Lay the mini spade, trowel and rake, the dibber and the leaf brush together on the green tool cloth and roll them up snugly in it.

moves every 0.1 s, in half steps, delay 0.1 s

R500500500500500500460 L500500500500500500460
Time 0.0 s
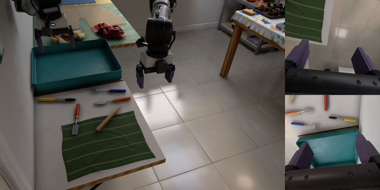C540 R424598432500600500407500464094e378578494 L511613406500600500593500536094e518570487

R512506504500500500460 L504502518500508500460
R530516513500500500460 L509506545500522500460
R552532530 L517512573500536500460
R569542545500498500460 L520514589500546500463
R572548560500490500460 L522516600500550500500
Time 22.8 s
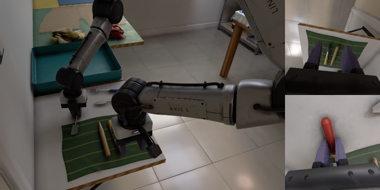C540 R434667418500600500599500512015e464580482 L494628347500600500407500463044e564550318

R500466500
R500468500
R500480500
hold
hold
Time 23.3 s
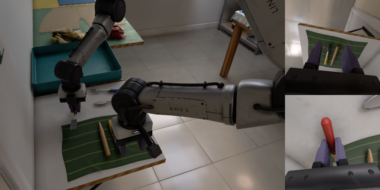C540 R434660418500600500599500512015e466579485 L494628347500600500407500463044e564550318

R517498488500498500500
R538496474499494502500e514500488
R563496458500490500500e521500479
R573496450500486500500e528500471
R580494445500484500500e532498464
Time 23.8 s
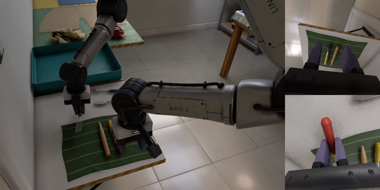C540 R443659412500600500598500517015e470579480 L494628347500600500407500463044e564550318

R584494443500484500500e533496460
R585494442500486500500e533496457
R581496444500486500500e530496458
R566508457500488500500e520496460
R545520471500492500500
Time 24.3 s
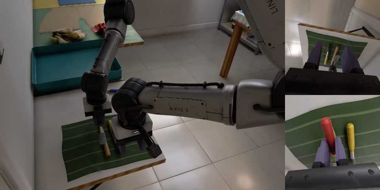C540 R465658397500600500595500531015e478578470 L494628347500600500407500463044e564550318

R522528484498496499500
R506526495498498499515
R499516502500500500506
hold
R500500500
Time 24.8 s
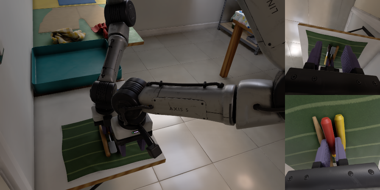C540 R469664395500600500594500533015e478578466 L494628347500600500407500463044e564550318

hold
hold
hold
hold
hold
R500478500
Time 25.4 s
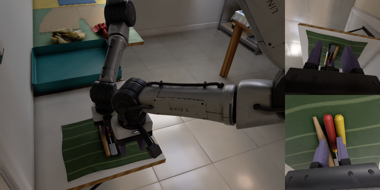C540 R469664395500600500594500533021e478578466 L494628347500600500407500463044e564550318

R500456507500496500515
R500452536500478500500
R499460570500460500500e482500589
R499478600500444500500e463498610
R499494613500436500500e452492615
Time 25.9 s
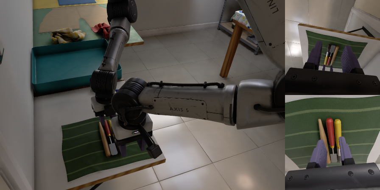C540 R469654404500600499586501551036e476577483 L494628347500600500407500463044e564550318

R500500618500434500500e444486613
R500500618500434500500e437478608
R501500617501434498500e436472600
R501502617503432500500e434466593
R499502616500434500500e434462586
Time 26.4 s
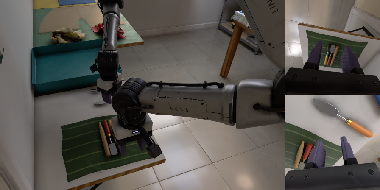C540 R469654435500600500542500591036e460571510 L494628347500600500407500463044e564550318

R498500612500436500500e436458577
R500500596500446500500e445462561
R500500573500458500500
R500500540500476500500
R499500514
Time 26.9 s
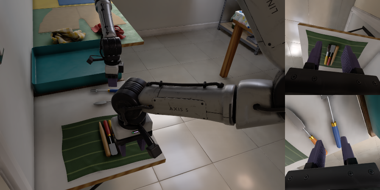C540 R469654459500600500495500600036e447562525 L494628347500600500407500463044e564550318

hold
hold
R501518496
R502538494
R502548491
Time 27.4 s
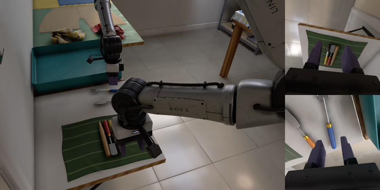C540 R469656459500600500493500600036e448564523 L494628347500600500407500463044e564550318

R502548494
R501542496
R501534498500502500464
R499520502
R499508502
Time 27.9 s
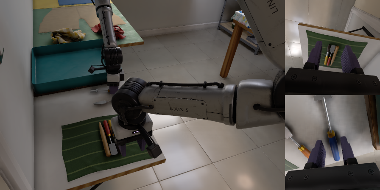C540 R469667458500600500494500600035e451568517 L494628347500600500407500463044e564550318

hold
hold
hold
R500496500
R500484500e488496506
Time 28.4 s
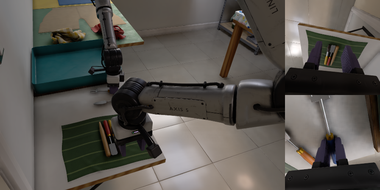C540 R469668458500600500494500600015e451568517 L494628347500600500407500463044e564550318

R500472500e487492513
R499466502
R502468501
R500480500
hold
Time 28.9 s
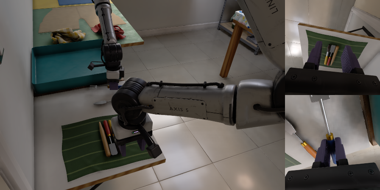C540 R469660458500600500494500600015e449565521 L494628347500600500407500463044e564550318

hold
hold
Re488502496
R501498498e469504491
Re457504487
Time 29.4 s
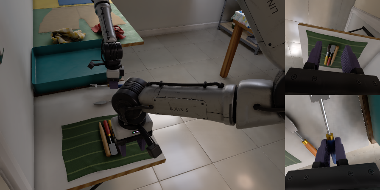C540 R469660458500600500494500600015e446566520 L494628347500600500407500463044e564550318

R500500500e455504486
Re455504483
R500500487501506498500
R499498462501518498500e498516473
R504498432500530500500e519526462
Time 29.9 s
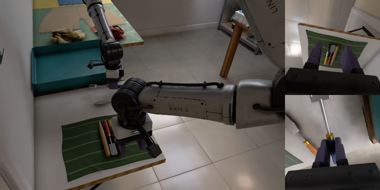C540 R469660455500600500500500600015e439568515 L494628347500600500407500463044e564550318

R503498411500540500500e533532450
R502496398500548500500e543534440
R502496396500550500500e547532435
R504496397500550500500e548530431
R504496397500548500500e549526427
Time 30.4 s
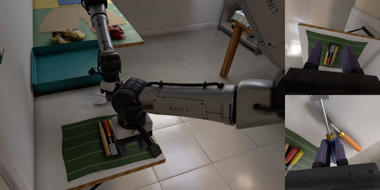C540 R470659430500600500541500591015e450576499 L494628347500600500407500463044e564550318

R502494396499548502500e548522421
R502494396499550502500e546518417
R502496396500550500500e545514411
R504496397500548500500e545510409
R504496397500548500500e542504406
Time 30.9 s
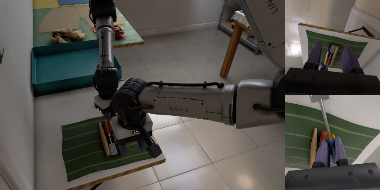C540 R471658402500600500576500565015e462581477 L494628347500600500407500463044e564550318

R504494397499550502500
R502502406499544502500
R503514427500534500500
R501524456500522500500e499492442
R499528482e484498468
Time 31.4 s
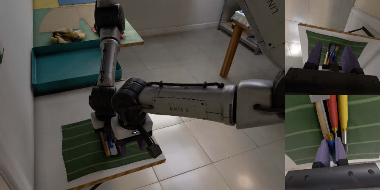C540 R472661381500600500594500534015e468579454 L494628347500600500407500463044e564550318

R498524499498502499515e483500487
R502510501498500499506
R500502500
R500500500
hold
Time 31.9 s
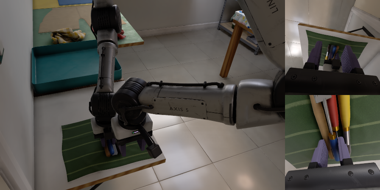C540 R471664380500600500594500533030e466579452 L494628347500600500407500463044e564550318

hold
hold
hold
hold
hold
R500478500e514500511
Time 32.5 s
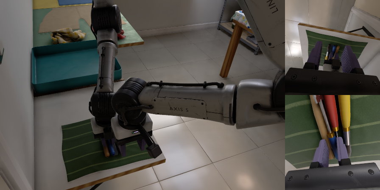C540 R472664381500600500594500533021e466579453 L494628347500600500407500463044e564550318

R501456506500496500515e528500526
R504452531500478500500
R502462562500458500500
R502478592502438501500
R507492609502424501500
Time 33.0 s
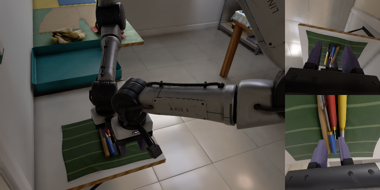C540 R472654389500600499586500552035e467580469 L494628347500600500407500463044e564550318

R509500616500418500500e441500606
R508502617500418500500e430494600
R507502616500418500500e428486594
R509502616501420498500e431480586
R509502616503420500500e433476577
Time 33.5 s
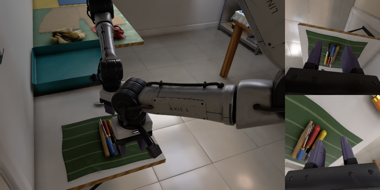C540 R474654419500600499529501596036e451578494 L494628347500600500407500463044e564550318

R506502610502422501500e438472568
R505500595500434500500e447474555
R505500572501450498500e460478540
R502500540501472498500
hold
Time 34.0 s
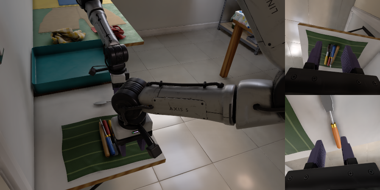C540 R475654443500600500471500596036e438572507 L494628347500600500407500463044e564550318

hold
hold
R501520498500500500500
R502538497
R502548494
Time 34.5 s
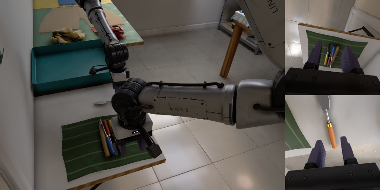C540 R476656443500600500469500595036e439573505 L494628347500600500407500463044e564550318

R501546496
R501542498500498500500
R501534498500498500464
R500520500
hold
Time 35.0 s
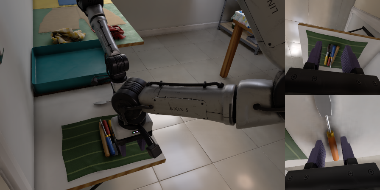C540 R476667443500600500469500595036e442575501 L494628347500600500407500463044e564550318

R500500500
hold
hold
R500498500
R500486500e491498505
